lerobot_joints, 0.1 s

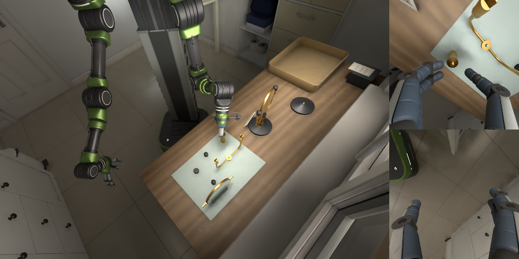R joints -1 51 24 1 -115 1, 646 -212 -9, 0 0 -100, 100 0 0, 126, tips 0 -75 146, 12 74 147, -12 74 147. L joints 30 -2 129 21 -92 154, 432 379 126, 0 0 -100, 100 -6 0, 39, tips 0 29 145, 12 -27 146, -12 -27 146. Torso joints 566. Base. Camera 948 405 946, -53 -17 -83, -11 98 -13
{"right_j1.pos": -0.8, "right_j2.pos": 50.7, "right_j3.pos": 24.4, "right_j4.pos": 0.5, "right_j5.pos": -115.1, "right_j6.pos": 0.8, "right_grip.pos": 100, "right_thumb_x.pos": 0.0, "right_thumb_y.pos": -74.8, "right_thumb_z.pos": 145.6, "right_index_x.pos": 11.5, "right_index_y.pos": 73.6, "right_index_z.pos": 146.7, "right_middle_x.pos": -11.5, "right_middle_y.pos": 73.6, "right_middle_z.pos": 146.7, "left_j1.pos": 30.2, "left_j2.pos": -1.5, "left_j3.pos": 129.0, "left_j4.pos": 20.8, "left_j5.pos": -92.3, "left_j6.pos": 154.0, "left_grip.pos": 31, "left_thumb_x.pos": 0.0, "left_thumb_y.pos": 29.1, "left_thumb_z.pos": 145.2, "left_index_x.pos": 11.5, "left_index_y.pos": -27.4, "left_index_z.pos": 146.3, "left_middle_x.pos": -11.5, "left_middle_y.pos": -27.4, "left_middle_z.pos": 146.3, "t1.pos": 566.1, "forward.pos": 0.0, "left.pos": 0.0, "turn_left.pos": 0.0}

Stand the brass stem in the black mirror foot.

{"right_j1.pos": -0.8, "right_j2.pos": 50.7, "right_j3.pos": 24.3, "right_j4.pos": 0.5, "right_j5.pos": -115.0, "right_j6.pos": 0.8, "right_grip.pos": 100, "right_thumb_x.pos": 0.0, "right_thumb_y.pos": -74.8, "right_thumb_z.pos": 145.6, "right_index_x.pos": 11.5, "right_index_y.pos": 73.6, "right_index_z.pos": 146.8, "right_middle_x.pos": -11.5, "right_middle_y.pos": 73.6, "right_middle_z.pos": 146.8, "left_j1.pos": 31.1, "left_j2.pos": -4.4, "left_j3.pos": 125.7, "left_j4.pos": 21.3, "left_j5.pos": -86.7, "left_j6.pos": 151.7, "left_grip.pos": 31, "left_thumb_x.pos": 0.0, "left_thumb_y.pos": 29.3, "left_thumb_z.pos": 145.3, "left_index_x.pos": 11.5, "left_index_y.pos": -27.5, "left_index_z.pos": 146.7, "left_middle_x.pos": -11.5, "left_middle_y.pos": -27.5, "left_middle_z.pos": 146.7, "t1.pos": 566.0, "forward.pos": 0.0, "left.pos": -0.1, "turn_left.pos": 0.0}
